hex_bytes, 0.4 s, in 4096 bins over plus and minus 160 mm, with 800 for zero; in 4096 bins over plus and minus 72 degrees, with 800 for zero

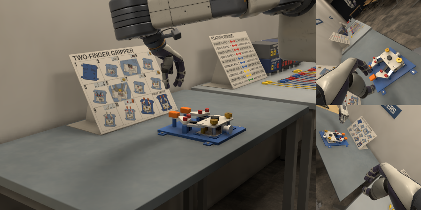R 589 103 1702, 0 100 0, -99 0 15, 18, tips 15 30 125, 24 63 126, 7 64 126, -10 40 66, -21 39 59. L 44 255 1334, 0 100 0, -66 0 -75, 35, tips 15 -21 124, 24 -71 125, 6 -72 125, -10 -40 66, -21 -39 59. Base. Camera 1233, 0 24 97, 100 2 0

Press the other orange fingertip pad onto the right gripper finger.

done
